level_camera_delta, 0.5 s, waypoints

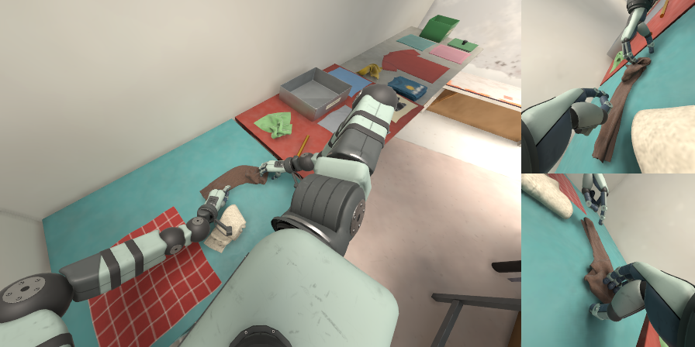R 32 670 402, -29 95 8, -93 -30 20, 40, tips 13 13 105, 18 66 106, 3 66 105, -10 66 102. L -146 643 278, 5 93 36, -17 36 -92, 0, tips 27 -66 79, 24 -92 102, 5 -34 53, -8 -32 49. Base. Head -52 58. Camera 1491, 0 85 53, 100 0 0

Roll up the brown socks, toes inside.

R501502500498500492499t500500500m500499500r500500500 L500500500t500500500i500501500m500500500r500500500 B500500500
